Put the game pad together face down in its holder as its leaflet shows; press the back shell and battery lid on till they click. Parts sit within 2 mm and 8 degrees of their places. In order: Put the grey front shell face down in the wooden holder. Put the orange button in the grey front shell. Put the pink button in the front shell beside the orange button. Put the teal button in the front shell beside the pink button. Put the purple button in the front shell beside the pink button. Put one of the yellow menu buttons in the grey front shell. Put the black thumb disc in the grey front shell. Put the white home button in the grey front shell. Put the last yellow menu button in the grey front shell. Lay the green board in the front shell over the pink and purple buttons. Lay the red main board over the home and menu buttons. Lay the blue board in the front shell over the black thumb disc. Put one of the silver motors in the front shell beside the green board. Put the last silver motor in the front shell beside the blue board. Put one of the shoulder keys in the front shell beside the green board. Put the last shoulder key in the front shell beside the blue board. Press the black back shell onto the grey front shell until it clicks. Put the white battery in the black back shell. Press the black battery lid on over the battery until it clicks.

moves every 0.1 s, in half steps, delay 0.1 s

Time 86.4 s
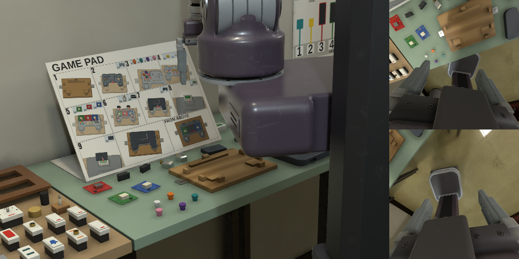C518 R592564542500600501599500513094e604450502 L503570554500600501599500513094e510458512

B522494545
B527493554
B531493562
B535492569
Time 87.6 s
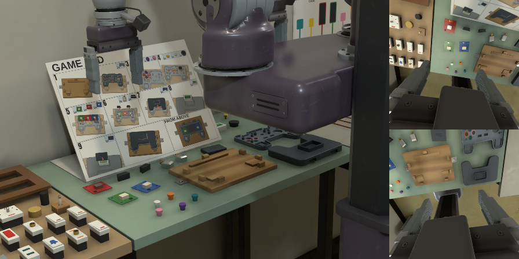C518 R535564586500600500575500567094e568450557 L454570546500600500574500567094e484458515

B527494553
B522495544
B516495533
R503498497 B510497522
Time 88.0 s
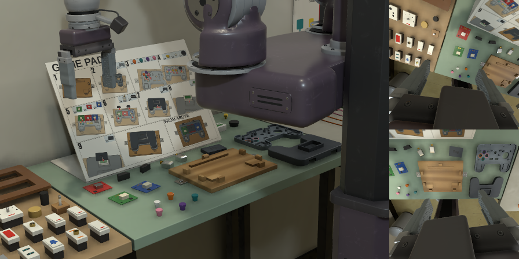C518 R517564591500600500564500577094e553450568 L443571540500600500564500577094e477458513

B505499510
hold
hold
hold
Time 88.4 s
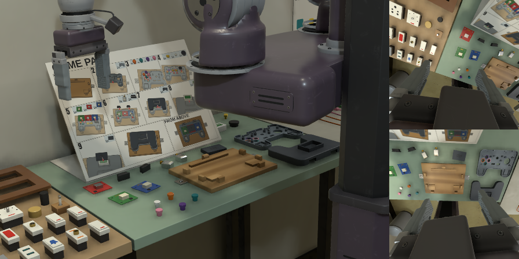C518 R514564591499600501562500579094e549450571 L441570538500600500562500579094e475458512

hold
R511518514500490500500 L514518492500502500460
R522538529500478500500 L533540482500504500460
R533560546500460500500 L551564473500508500460
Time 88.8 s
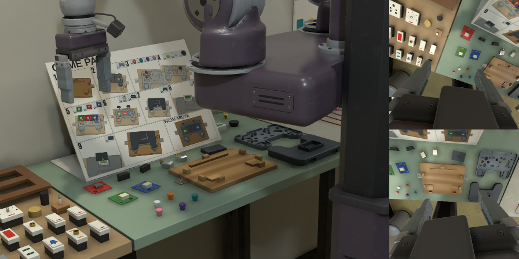C518 R515567593500600500558500582094e548451572 L443573537500600500562500578073e475458513

R544576560500446500500 L564580463500512500471
R551586567501438501500 L571590459500512500500
R551588570501434501500 L574592459500512500500
R551588570503434500500 L574592459501514501500
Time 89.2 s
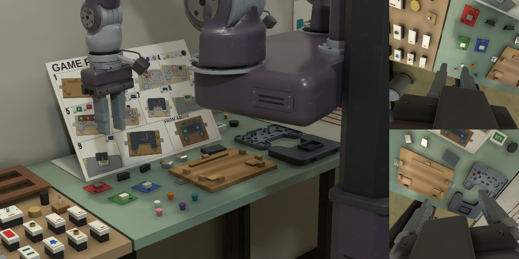C518 R524584606499600499521501598094e542460586 L456591530500600500568500573029e472465517

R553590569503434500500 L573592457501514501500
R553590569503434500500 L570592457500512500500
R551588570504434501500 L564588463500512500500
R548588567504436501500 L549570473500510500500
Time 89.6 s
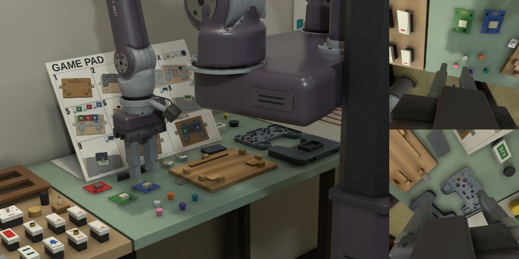C518 R534603622500600499473501596094e542476605 L471612521500600500575500566029e467483525

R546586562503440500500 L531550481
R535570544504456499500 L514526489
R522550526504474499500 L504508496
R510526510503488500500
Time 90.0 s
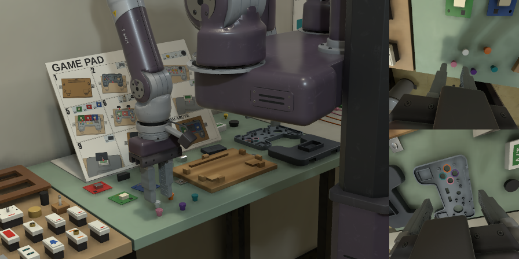C518 R542620633500600500439500580094e547493619 L477621518500600500577500563029e466496530

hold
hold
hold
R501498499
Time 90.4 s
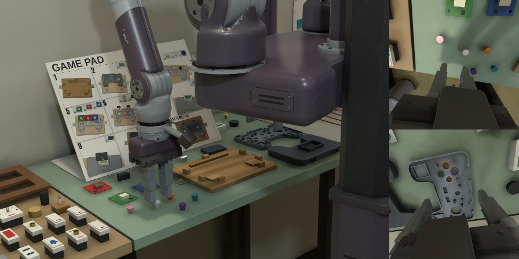C518 R543622634500600500437500578094e548497621 L477621518500600500577500563029e466496530

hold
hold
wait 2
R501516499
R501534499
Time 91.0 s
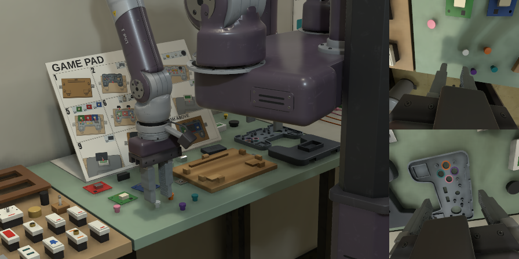C518 R543622634500600500437500578094e548497621 L477621518500600500577500563029e466496530

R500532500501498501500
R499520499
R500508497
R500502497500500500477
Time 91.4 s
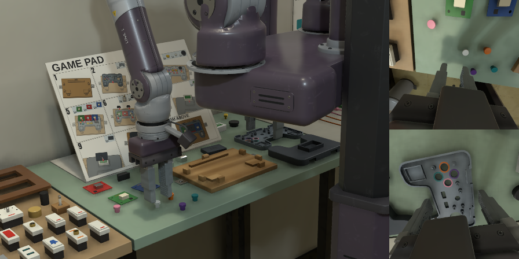C518 R543629634500600501436499577094e547503622 L477621519500600500577500563029e466496530

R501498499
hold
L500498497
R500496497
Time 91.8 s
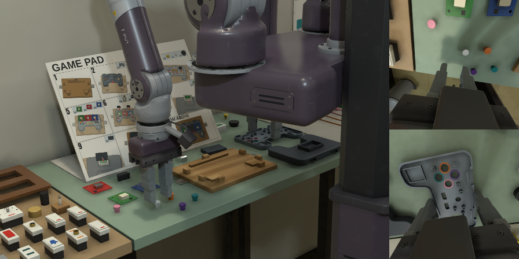C518 R543629634500600500436500577079e547503622 L477621518500600500577500563029e466496530

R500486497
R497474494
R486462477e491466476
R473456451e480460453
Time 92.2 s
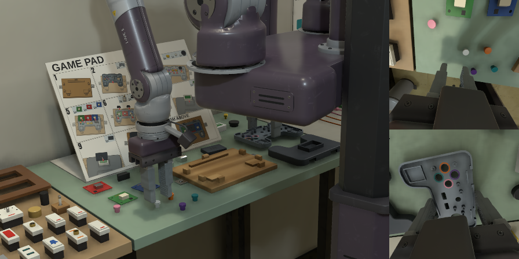C518 R543627634500600501436499577079e547501621 L477621518500600500577500563029e466496529

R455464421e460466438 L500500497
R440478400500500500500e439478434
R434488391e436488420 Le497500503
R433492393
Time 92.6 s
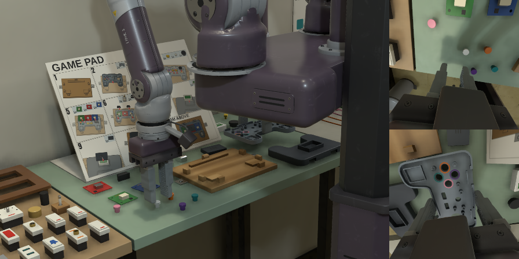C518 R534620619499600502437498577079e539494610 L477621518500600500577500563029e466496529

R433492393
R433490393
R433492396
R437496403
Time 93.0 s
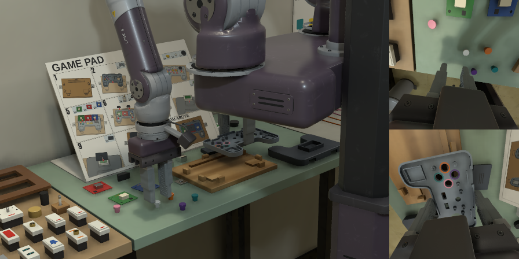C518 R519619596500600502437498577079e525492591 L477621518500600500577500563029e466496530

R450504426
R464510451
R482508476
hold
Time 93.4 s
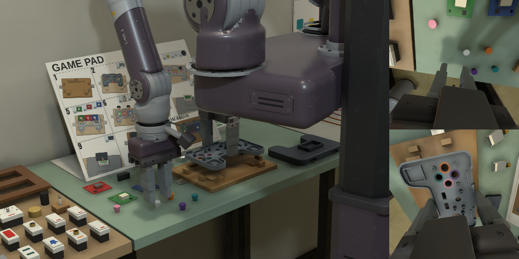C518 R509620579499600501437499577079e517494576 L477621518500600500577500563029e466496530

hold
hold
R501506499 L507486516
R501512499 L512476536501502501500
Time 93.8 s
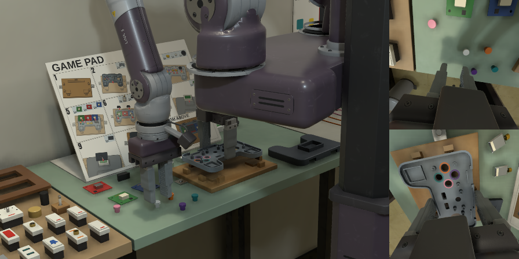C518 R508620579499600500437499577079e518494575 L477621518500600500577500563029e466496530

R503514500497500500500 L520482564
R503512500 L524498582
R503510500 L521512571
R501508499 L513520548
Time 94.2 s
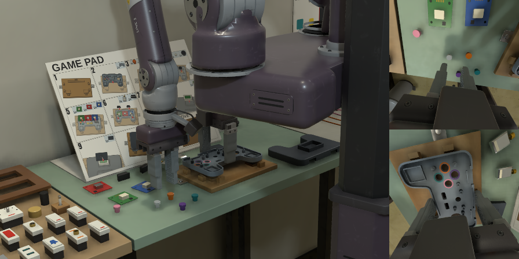C518 R508624579499600499437500577079e519497575 L480618530499600500578501563029e476492538

L505514523
L503504506
R501500499
hold
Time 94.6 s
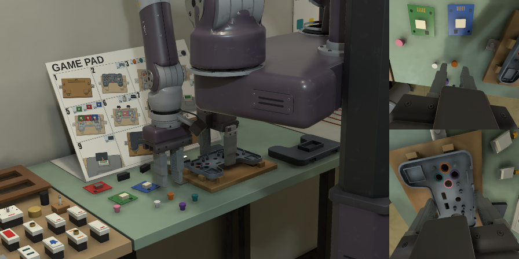C518 R508625578499600499437500577079e519499575 L482621537499600500578500563029e480495542

L501502499
L501518499
L503532500501500499500
L503532500
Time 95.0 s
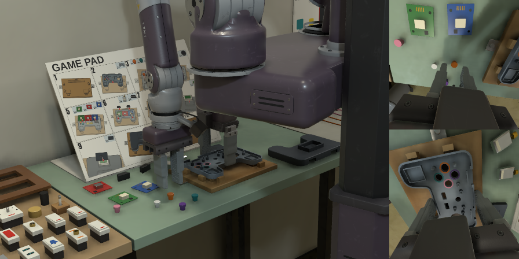C518 R508625578499600500437500577079e519499575 L482623537500600500578500563029e480496542

L500522500
L501510499
R501500499500500500510 L501502499501500501480
R501500499500500500504
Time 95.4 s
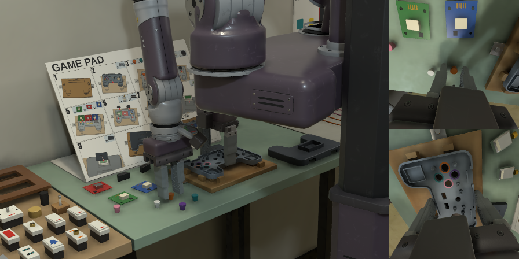C518 R508625578499600499437500577079e519499575 L482628537500600501578499563029e479502544

L501498499
hold
R500498500 L500496500
R500486500 L501486499500500500495
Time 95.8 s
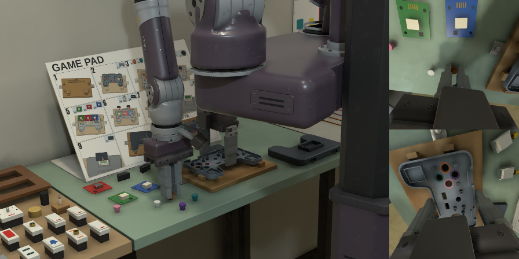C518 R508625578499600500436500577083e519499575 L482628537500600501578499563013e479502544

R504472504500502500500 L504474501
R512462527500512500500 L512464519
R524460557500526500460 L523458541
R537474593501540499460 L535464571
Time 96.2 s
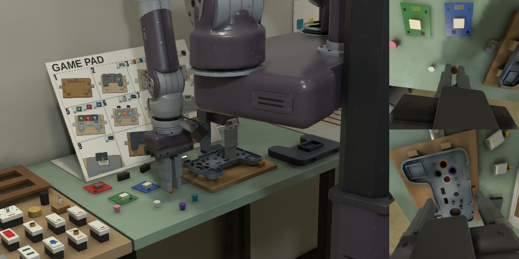C518 R509620581499600500439500579083e520494577 L483624539500600501578499563013e481497543

R545490618501550499466 L546474591
R550500627501556499500 L548486598
R549502623503554500500 L545492593
R539504601504546499500 L531500561e535510508
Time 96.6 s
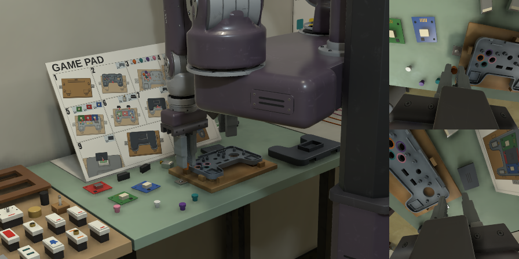C518 R517616605499600499470500595032e527490597 L492618557500600501578500563013e494491548

R528504581503536497500e496502559 L518506533e520514503
R520504570501532499500 L511510520
R514502561501528499500 L507508513
R508500545501520499500 L504502507
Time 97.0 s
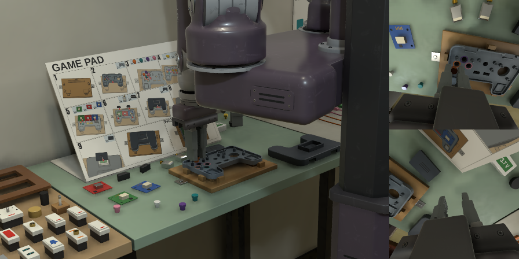C518 R523617625499600500498500600032e531491614 L497619567500600501578500563013e500494551

R499502528503514500500
R498500521503512500500
R497498523501512499500
R497498525501510499500
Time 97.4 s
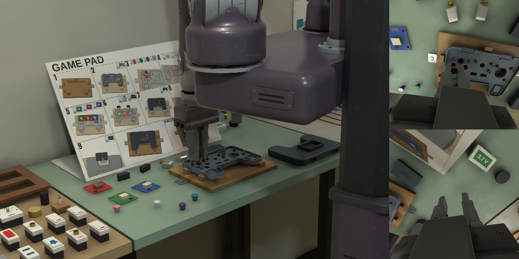C518 R524617633499600501511500599032e533492618 L497619568500600501578499563013e500494551

R497500528500510500500 L500500497
R497498525500512500500
R495498524500512500500
R494498525503512500500
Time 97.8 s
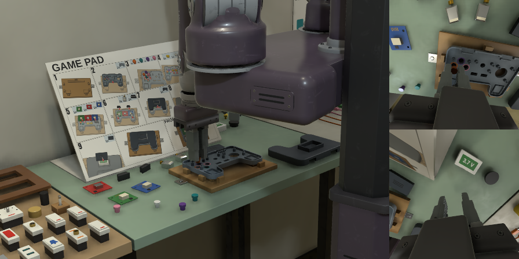C518 R523617639500600500519500598032e534493620 L497620568500600501578499563013e500494551

R478500552503524500500
R452500588501542501500
R440502602503548506500
R442502595508546514500
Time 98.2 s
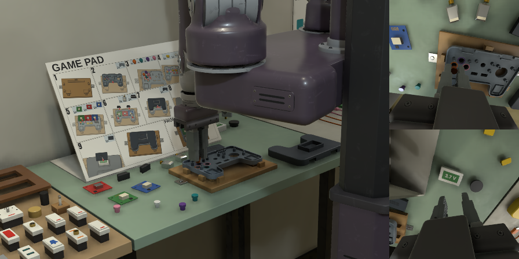C518 R518618651500600501538499593032e533498623 L497619567500600501578499563013e500494551

R449502580517538526500
R458500563525530534500
R468506550522524526500
R475512546514518512500
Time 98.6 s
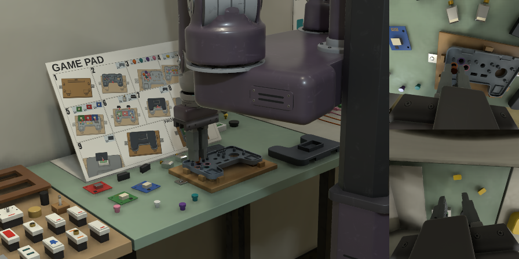C518 R507619668485598512563500578032e534505626 L497620568500600501578499563013e500494551

R481514529504510504500
R491506511
hold
hold
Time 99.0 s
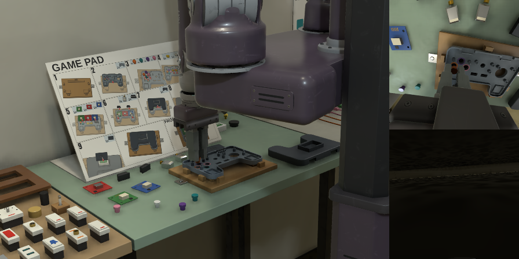C518 R503621675481597518569500572032e534510627 L497620568500600501578499563013e500494551

R500496497
hold
hold
L500504497
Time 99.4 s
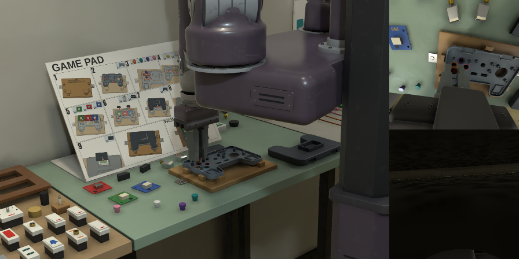C518 R503621675481596518569500572032e534510627 L497620568500600501578499563013e500494551

L500510497500498500500
L500512497
L500512497500500500500
L501510499
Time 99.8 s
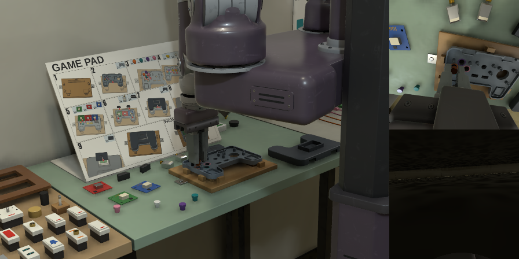C518 R503621675481596519569500572032e534510627 L497622568500600501577500564013e500496552

L501506499
hold
hold
L500498497500500500510
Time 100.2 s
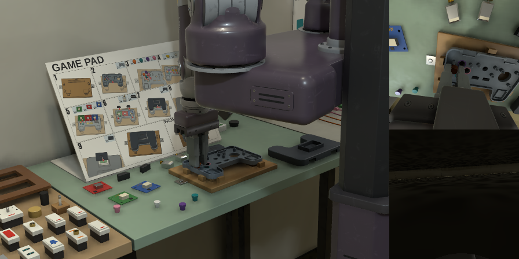C518 R503621675481596519569500572032e534510627 L497623568500600501577500563013e500498552

L500498497500500500504
hold
hold
hold
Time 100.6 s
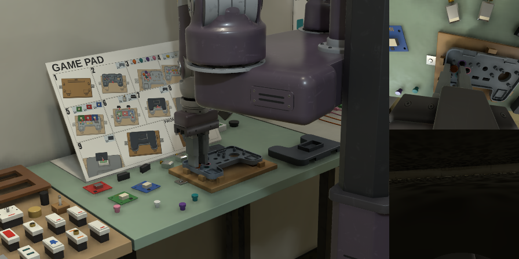C518 R503621675481596519569500572032e534510627 L497623568500600501577500563017e500498552

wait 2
L500490497
L500476497
L488466484500502500500
L471462467500506500512
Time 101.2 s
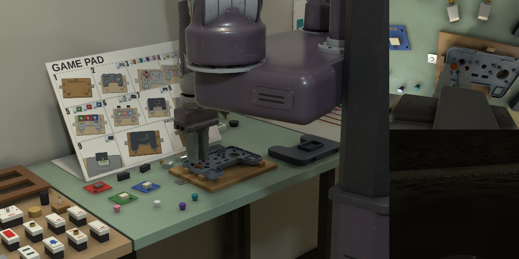C518 R503621675481596518569500572032e534510627 L497620567500600501578499563017e500496551

L446472444500510500500
L428488425500512500500
L418500415500514500500
L418504412500516500500
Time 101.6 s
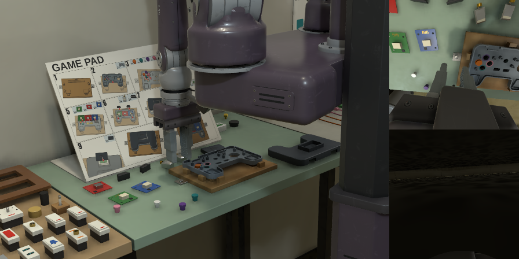C518 R503621675481596518569500572032e534510627 L485616555500600501582500557029e491489545

L418506412500516500500
L415506415499514501500
L417508416499514501500
L419510419499514501500
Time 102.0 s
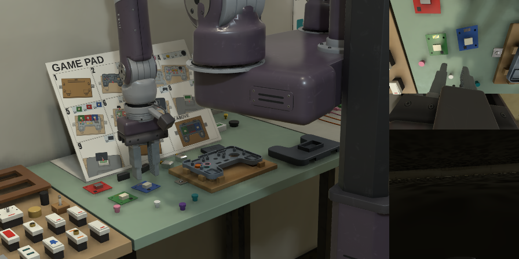C518 R503621675481596518569500572032e534510627 L467617536500600501588499547029e473490533

L433514437499510501500
L453516460499506501500
L474512478
hold
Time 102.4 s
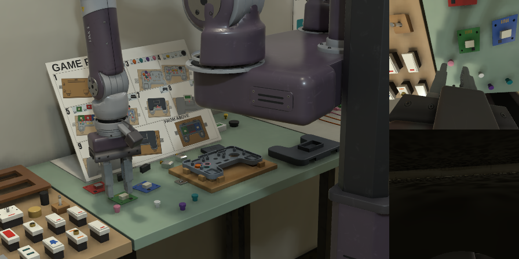C518 R503621675481596519569500572032e534510627 L456621524501600501591499541029e461494520

hold
L499498501
hold
L499514499499500501500
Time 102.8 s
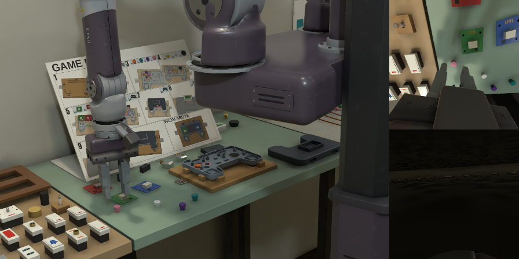C518 R503621675481596519569500572032e534510627 L455621524500600501591500541029e461495519

L499532499
L501534499
L501524499501502501500
L500512497
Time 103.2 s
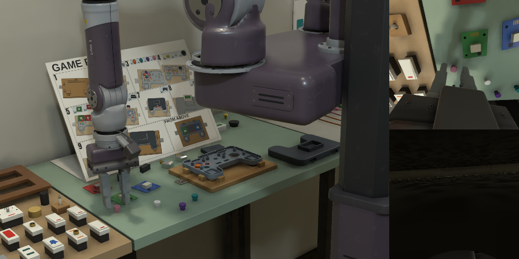C518 R503621675481596519569500572032e534510627 L455627524500600500591500541029e463500518

L500504497500500500479
hold
hold
hold
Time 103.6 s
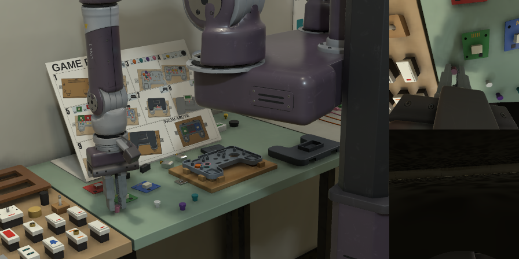C518 R503621675481596519569500572032e534510627 L454628524500600500591500541013e463502518

hold
L501490499
L501478499501500501504
L514464512
L535454530
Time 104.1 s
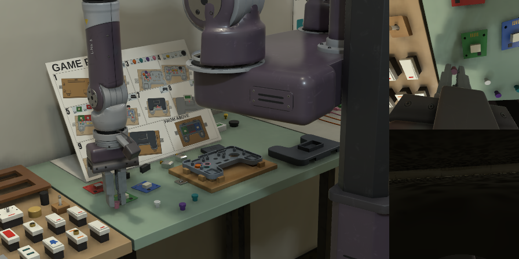C518 R503621675481596519569500572032e534510627 L455625524499600501591501541013e464500518

L560460556
L582476576
L595490587
L599496588
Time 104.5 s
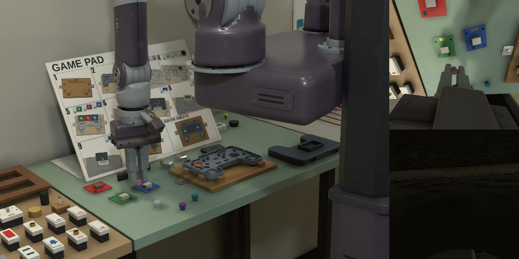C518 R503621675481596519569500572032e534510627 L468618538498600500591502541013e476493525

L600498589
L600498589
L599498588
L595500587
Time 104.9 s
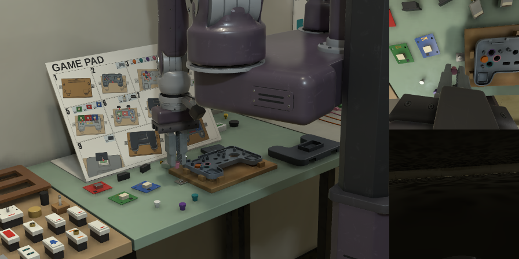C518 R503621675481596519569500572032e534510627 L488617558498600500591502541013e493493538

L577506571
L553514549
L529512525
L513506507
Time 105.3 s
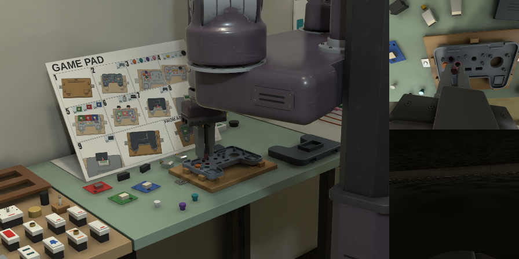C518 R503621675481596519569500572032e534510627 L502619571499600500591501541013e505497545

hold
hold
L500504500
L500510500
